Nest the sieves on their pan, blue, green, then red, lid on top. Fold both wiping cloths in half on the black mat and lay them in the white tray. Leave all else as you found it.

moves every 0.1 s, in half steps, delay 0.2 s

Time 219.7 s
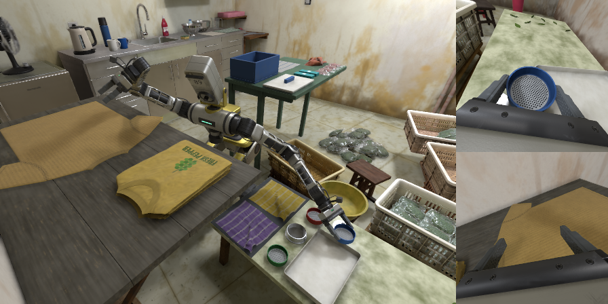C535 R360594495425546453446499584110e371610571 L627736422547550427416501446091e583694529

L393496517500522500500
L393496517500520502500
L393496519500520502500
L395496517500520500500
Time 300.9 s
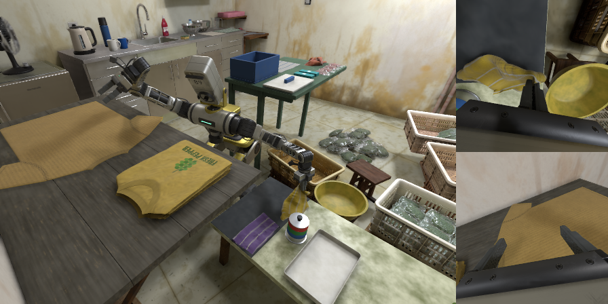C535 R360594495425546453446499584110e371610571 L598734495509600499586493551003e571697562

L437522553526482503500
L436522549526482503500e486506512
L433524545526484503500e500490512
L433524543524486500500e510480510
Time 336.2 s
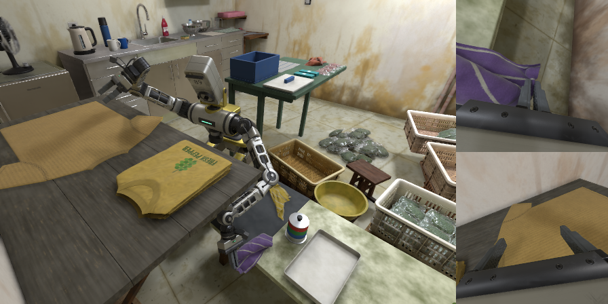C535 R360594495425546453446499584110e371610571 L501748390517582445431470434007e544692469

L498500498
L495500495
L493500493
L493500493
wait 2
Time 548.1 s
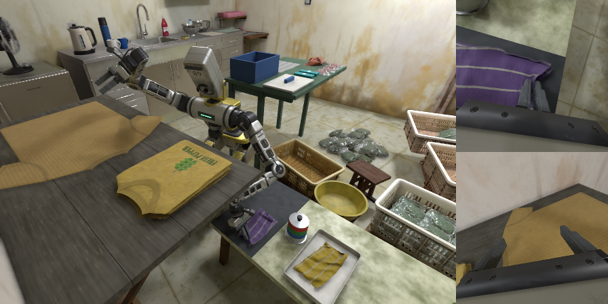C535 R360584495425546453446499584110e371600571 L518750429534588466431499428007e556696491

L509488506500500500500
L513470505497500504500
L516454503495500505500
L520438502493500507500
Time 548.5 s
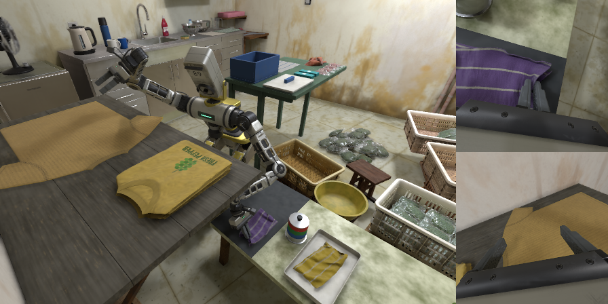C535 R360584495425546453446499584110e371600571 L519748429534588466431499428007e558696491

L524428502492500509500e543466510
L528414501490502510500e549458511
L531412500490502508500e549452509
L520442500495502505500
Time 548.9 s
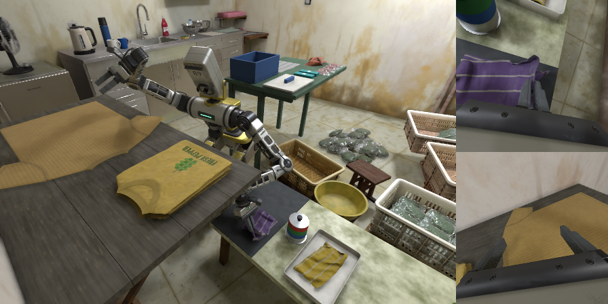C535 R360584495425546453446499584110e371600571 L524734430528588461431490428007e566690492

hold
hold
hold
hold
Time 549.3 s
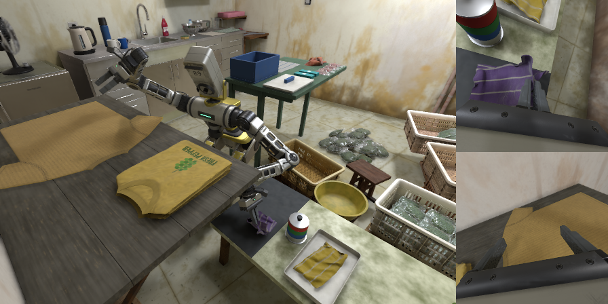C535 R360584495425546453446499584110e371600571 L527724430525587457430485430007e573683494

L500500500
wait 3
L518458493495500505500
L535414486490502508500e536464517
L543402475488504510500e534472525
L547412466488502512500e522490524
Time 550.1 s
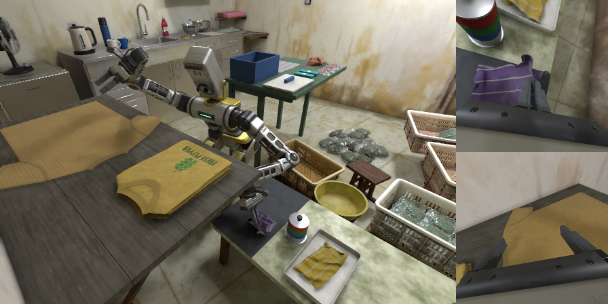C535 R360584495425546453446499584110e371600571 L527723430524587458431485430007e575681494

L549422454485502514500
L551432444483502515500
L553444433480502519500
L553454420478502518500
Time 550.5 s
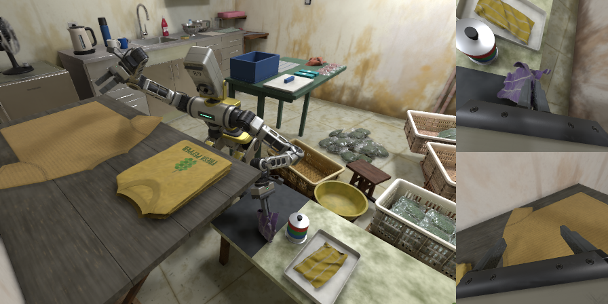C535 R360584495425546453446499584110e371600571 L538701422514584448431470434007e580678499

L553466412478502518500
L550476406480500519500
L545482399481498517500
L541488398483498513500
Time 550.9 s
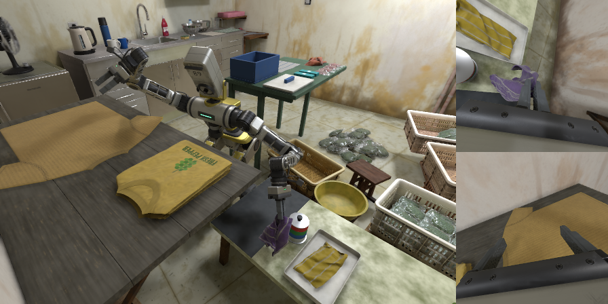C535 R360584495425546453446499584110e371600571 L548692408504578437435454440007e579679499

L539494401488498510500
L537498409491496506500
L536506425494496501500
L539514444496496497500
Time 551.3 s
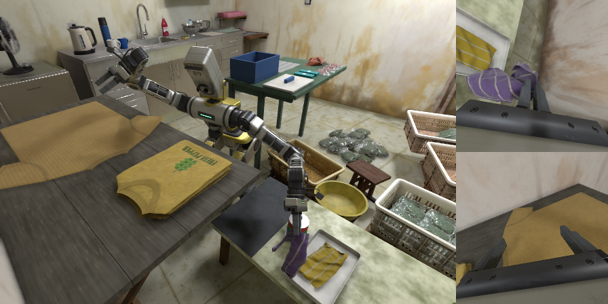C535 R360584495425546453446499584110e371600571 L559688384495569428442439446007e577674490

L543524465501496496500
L545534486503496494500
L549542509506498491500
L550550528508500489500
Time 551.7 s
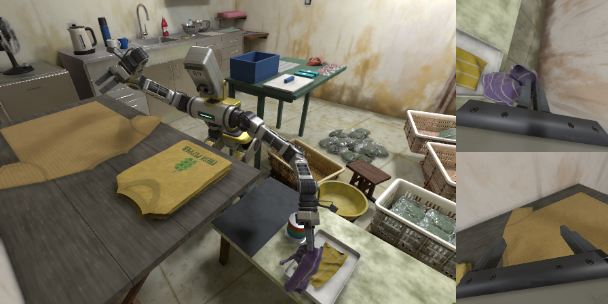C535 R360584495425546453446499584110e371600571 L567690372496567426444437446007e574667483

L552554540510500488500
L554558549512498488500
L555558553515498486500
L555558555515500484500
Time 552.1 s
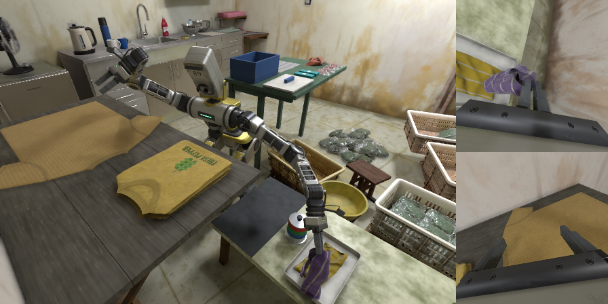C535 R360584495425546453446499584110e371600571 L579701376502571430440445442007e577669486

L553560553515500484500
L552562550517500485500
L550564550517500485500
L548566548515500486500
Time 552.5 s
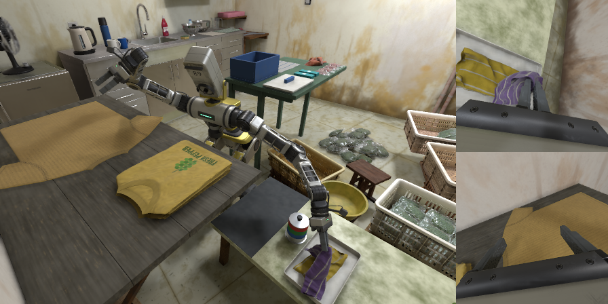C535 R360584495425546453446499584110e371600571 L591714388511578438435458437007e580672494

L547568545515500486500
L541568540512500488500
L536562535510500492500
L531556530509500494500
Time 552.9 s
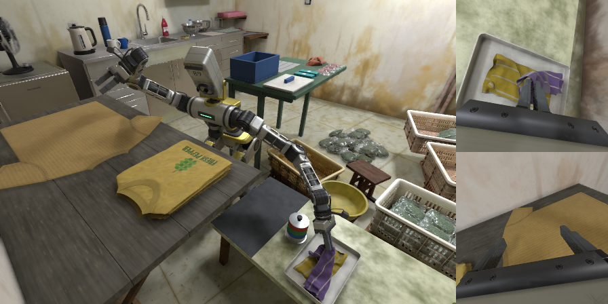C535 R360584495425546453446499584110e371600571 L602728398519583447431473433007e581675498

L522546522507500493500
L517538517505500495500
L512528512
L507518507
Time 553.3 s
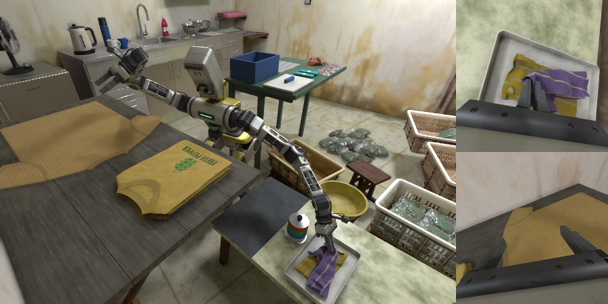C535 R360584495425546453446499584110e371600571 L608741405524585453430482431007e580677499

L504508503
hold
hold
hold
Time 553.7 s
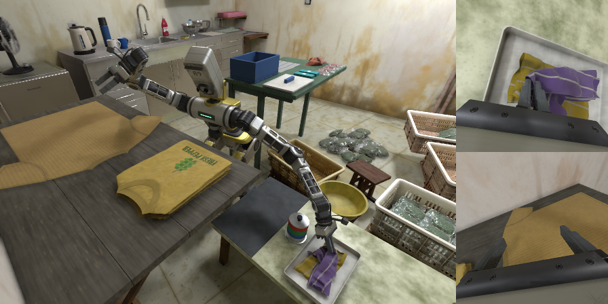C535 R360584495425546453446499584110e371600571 L610745406525585454429483431007e579679499

L495480493
L489460484
L484448477500502500500
L482446474502502498500
L478442467e498480477
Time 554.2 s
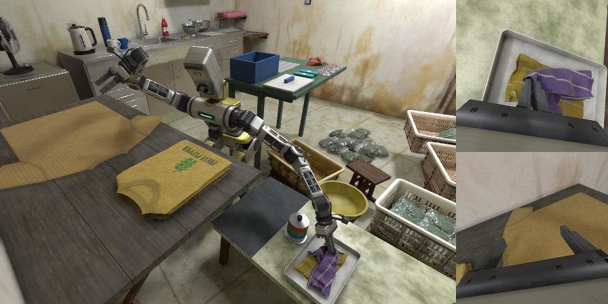C535 R360584495425546453446499584110e371600571 L609741405525585454429483431007e580677499

L474438463502500498500
L473440460502500498500
L470440456502500498500
L468444455503500496500
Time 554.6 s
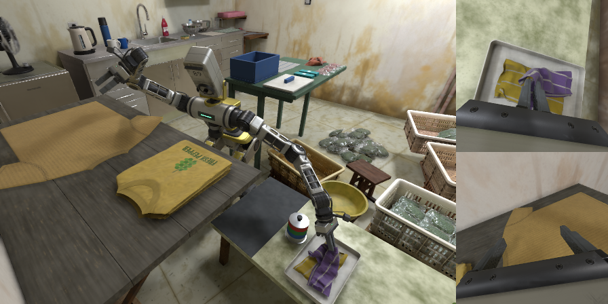C535 R360584495425546453446499584110e371600571 L604729398525585455429485432007e580672494

L466444455
L464446455500500498500
L464448453501500496500
L462448452
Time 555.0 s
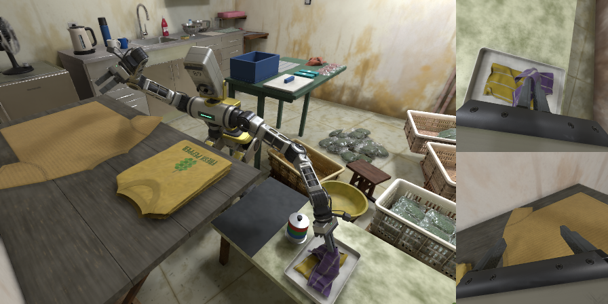C535 R360584495425546453446499584110e371600571 L598717390527586456428488431007e577665484

L462448454500502498500
L465446461
L470446466498500498500
L474446473
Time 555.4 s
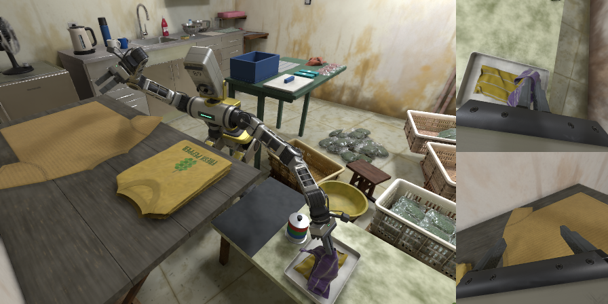C535 R360584495425546453446499584110e371600571 L590706380529585457428490431007e568663474

L478446478
L481450480
L484458485
L491476492
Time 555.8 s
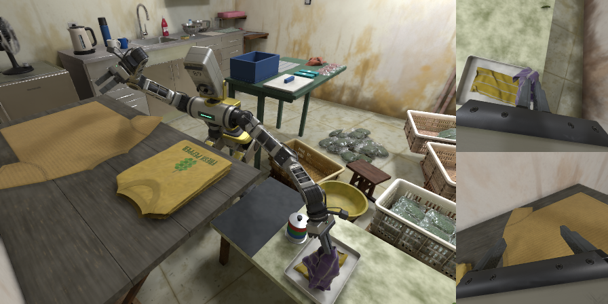C535 R360584495425546453446499584110e371600571 L584693373530585456428490432007e560659467

hold
L498500498
hold
L500500500
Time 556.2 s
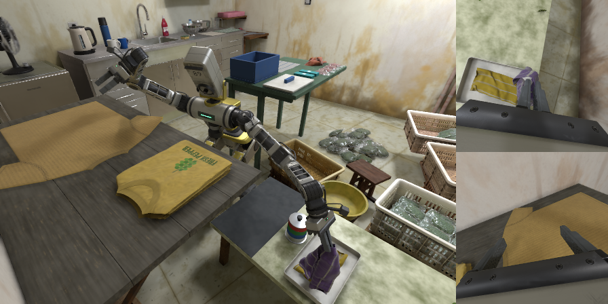C535 R360584495425546453446499584110e371600571 L582687371530585456428490431007e557656465

hold
hold
hold
hold
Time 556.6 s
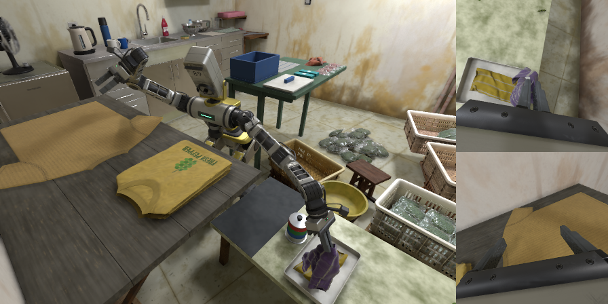C535 R360584495425546453446499584110e371600571 L582687370530585456428490432007e557657465

hold
hold
hold
hold
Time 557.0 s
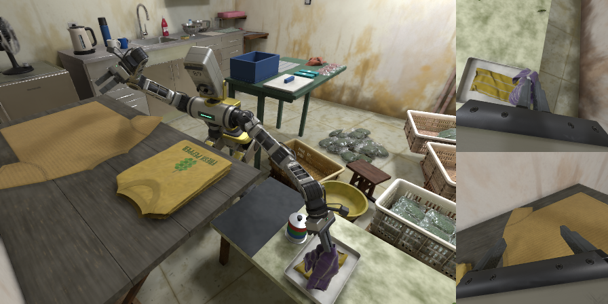C535 R360584495425546453446499584110e371600571 L582687370530585456428490432007e557657465

hold
hold
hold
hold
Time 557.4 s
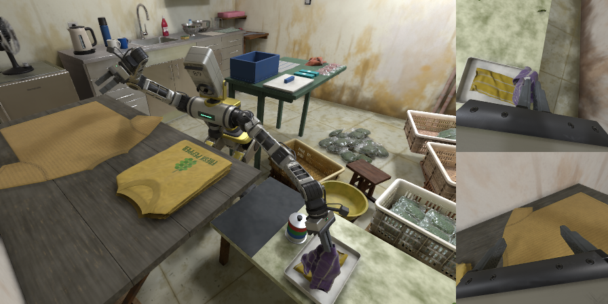C535 R360584495425546453446499584110e371600571 L582687370530585456428490432007e557657465

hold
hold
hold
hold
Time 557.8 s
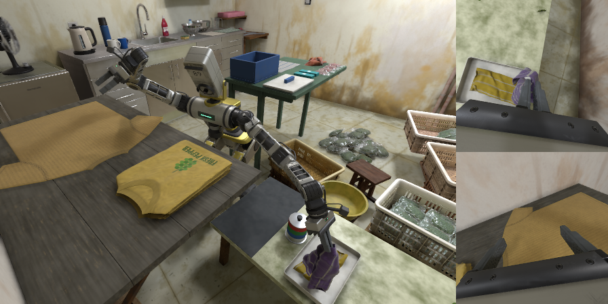C535 R360584495425546453446499584110e371600571 L582687370530585456428490432007e557657465

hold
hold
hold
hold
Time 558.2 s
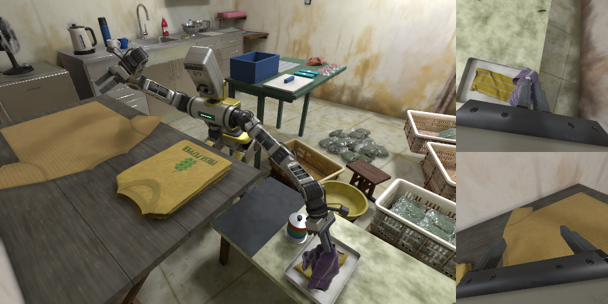C535 R360584495425546453446499584110e371600571 L582687370530585456428490432007e557657465

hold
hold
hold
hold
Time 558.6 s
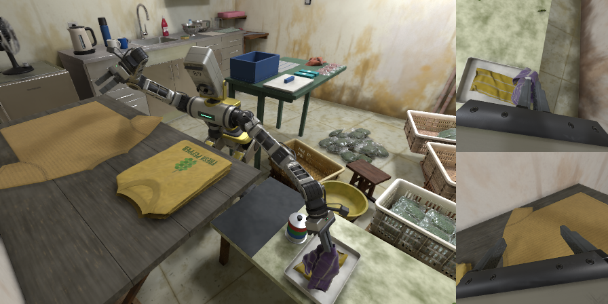C535 R360584495425546453446499584110e371600571 L582687370530585456428490432007e557657465

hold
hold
R500498500 L500498500
R500492500e500490500 L500492500e494490497
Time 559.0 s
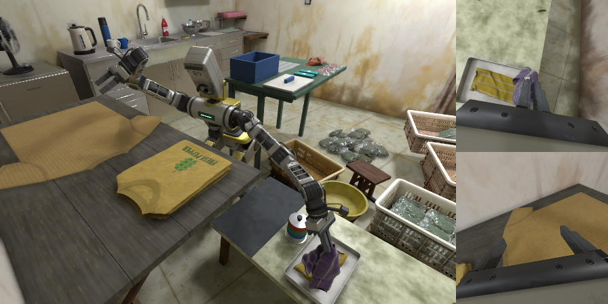C535 R360584495425546453446499584110e371600571 L582687370530585456428490432007e557657465

R500482500e500480502 L500482500e496480497
R500474500e500472502 L500472500e498470498
R500464500e500464500 L500464500e498462500
R500454500e500456498 L500454500e498454498
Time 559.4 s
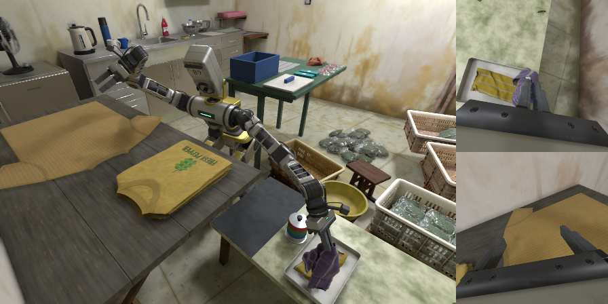C535 R360582495425546453446499584110e371598571 L581685370530585456428490431007e556655464

R500446500e502452498 L500448500e498450498
R500446500e504452499 L500446500e498450498
R500452500e502454500 L500454500e500454498
R500456500e502456500 L500456500e500454500
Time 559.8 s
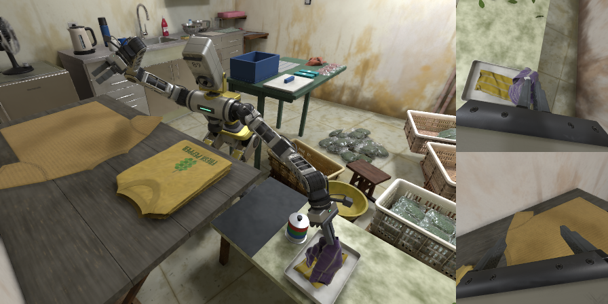C535 R360572494425546453446499584110e372589571 L582675370530585456428490432007e556645464

R500460500e500458500 L500460500e500458500
R500460500e500460500 L500458502e500458500
R500458500e500458500 L500458500e498458500
R500456500e500456500 L500456500e498456500
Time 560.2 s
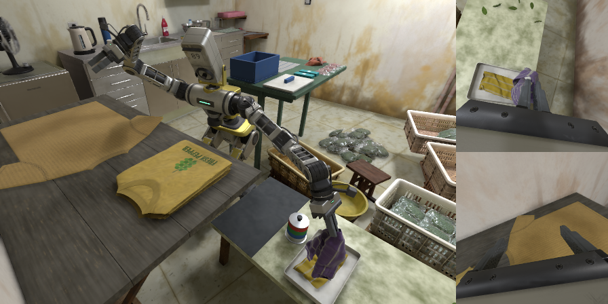C535 R360562495425546453446499584110e372579571 L582665370530585456428490431007e556635464

R500456500e500456500 L500456500e500454500
R500458500e500458500 L500456500e500454500
R500458500e500458500 L500458500e498456500
R500456500e500456500 L500456500e498456500
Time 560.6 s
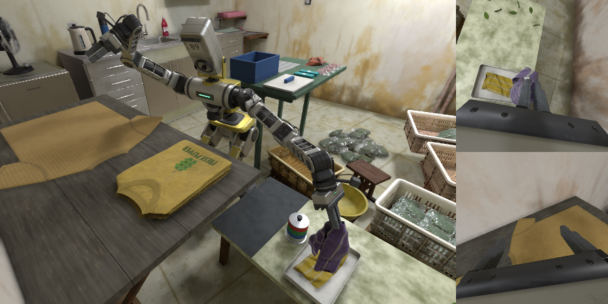C535 R360552494425546453446499584110e372569571 L581656370530585456428490432007e556626464

R500454500e502454500 L500454500e500454500
R500458500e500458500 L500458500e500456500
R500458500e500458500 L500460500e500458500
R500460500e500458500 L500460500e500458500
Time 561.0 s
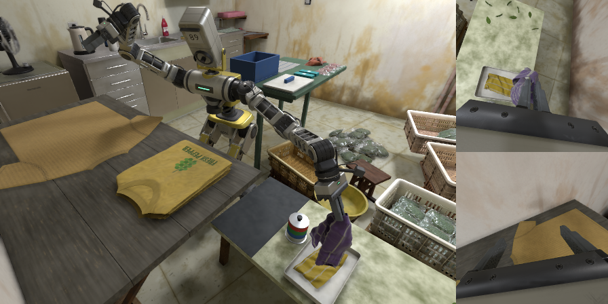C535 R360543494425546453446499584110e372559571 L581646370530585456428490432007e556616464

R500458500e500458500 L500458502e500458500
R500462500e498460502 L500462500e500458500
R500470500e495464503 L500470500e500460500
R500480500e496476501 L500480500e500474500
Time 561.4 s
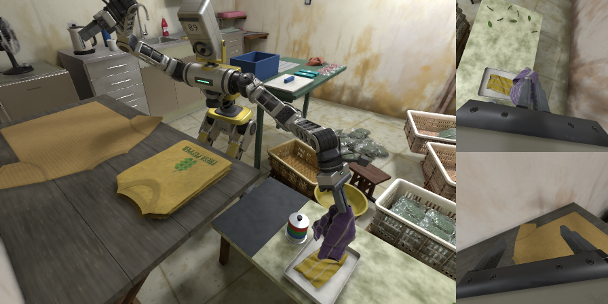C535 R360535494425546453446499584110e372550571 L582638370530585456428490431007e556607464

Re500490500 Le500488500
L498498500
hold
hold
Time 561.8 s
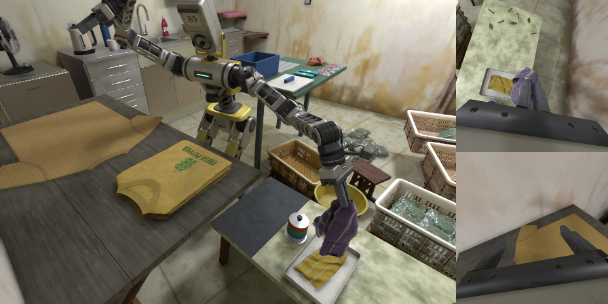C535 R360529495425546453446499584110e371545571 L582632370530585456428490431007e556601464

hold
hold
hold
hold
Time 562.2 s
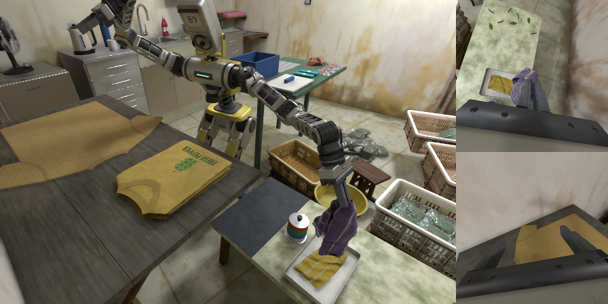C535 R360529494425546453446499584110e371545571 L581632370530585456428490432007e556602464

hold
hold
L477510514502500509500
L452520530503502517500
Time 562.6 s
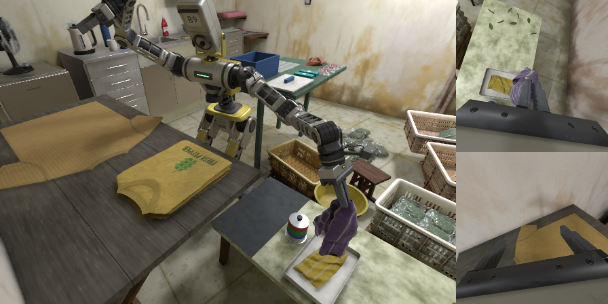C535 R360529494425546453446499584110e371545571 L581632370530585456428490432007e556602464

L433528543502502523500
L422532551503502529500
L415536553504502531500
L415534555504502531500
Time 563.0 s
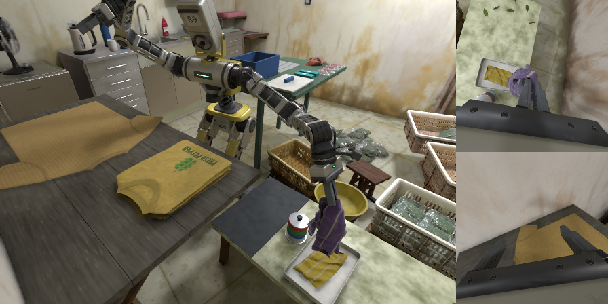C535 R360529494425546453446499584110e371545571 L572636376521588457429483432007e562607469

L425530565503502529500e524552547
L445522577499500526500e520566559
L482510588497498518500e525566574
L514496598494496509500e531554585
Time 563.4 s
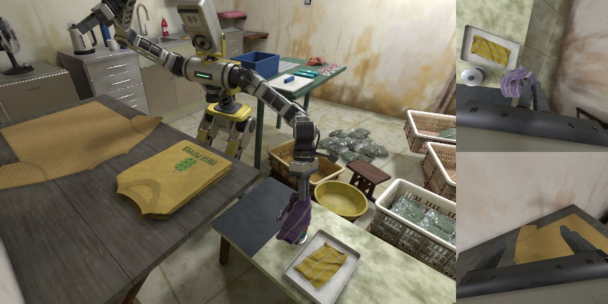C535 R360529494425546453446499584110e371545571 L555643388500591458433469433007e569615478

L530490603493494505500e526552592
L536488604491492504500
L540488603491492504500
L542488605493492503500
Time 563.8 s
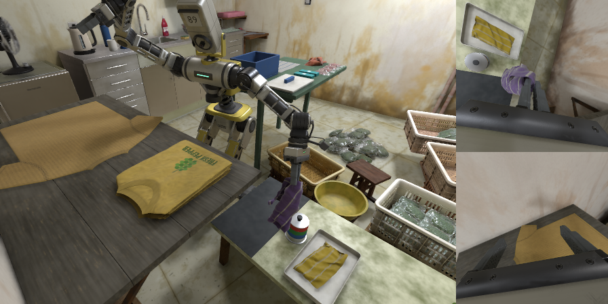C535 R360529494425546453446499584110e371545571 L555643409493588454437460433007e574628496

L540488605493492503500
L538488605491494502500
L538492605493494503500e500514610
L535496606495494503500e499502614
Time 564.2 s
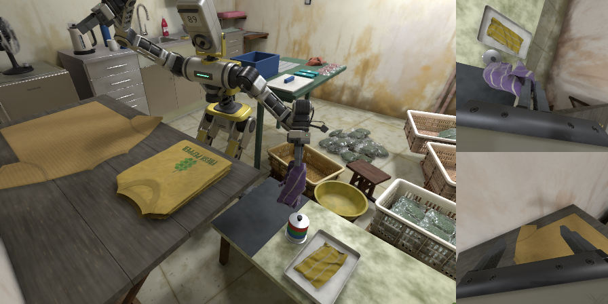C535 R360529494425546453446499584110e371545571 L563640431493585448443454432007e574639516

L527512607504494501500e497490617
L515534606514494501500e488486610
L507552605524496500500e477490593
L500564600528498501500
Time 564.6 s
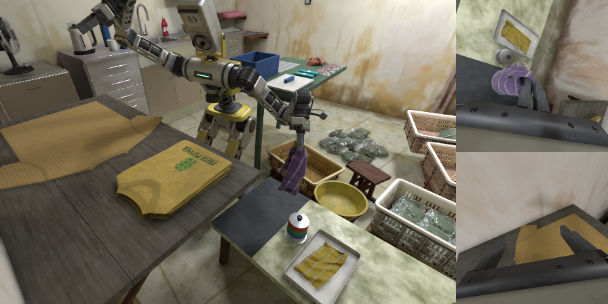C535 R360529495425546453446499584110e371545571 L570639451494583444446450432007e573640540

L496570597533498500500
L496568599533498500500
L492566598532498502500
L487566593532496504500
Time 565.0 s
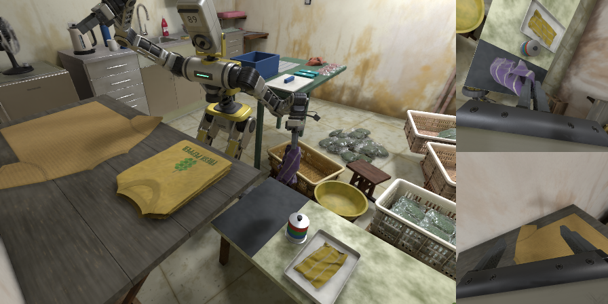C535 R360529494425546453446499584110e371545571 L571651473495591459448463423007e566638559

L478564587533494508500e463492546
L470560584532494512500e463496536
L473550568526494513500
L478538551521494510500
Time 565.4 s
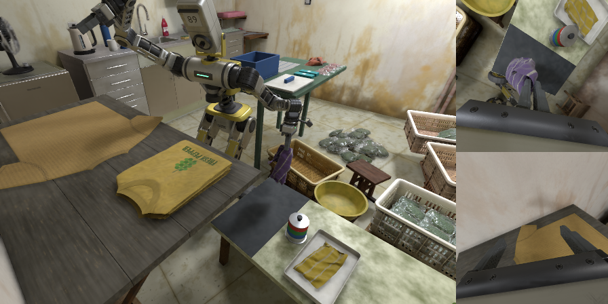C535 R360529494425546453446499584110e371545571 L567667496493599485451484414007e558635572

L486520530513496505500
hold
L500500500
hold
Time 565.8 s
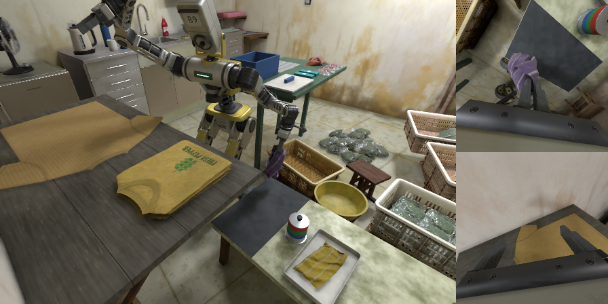C535 R360529494425546453446499584110e371545571 L563676508486599500456494411007e553634577

hold
hold
hold
hold
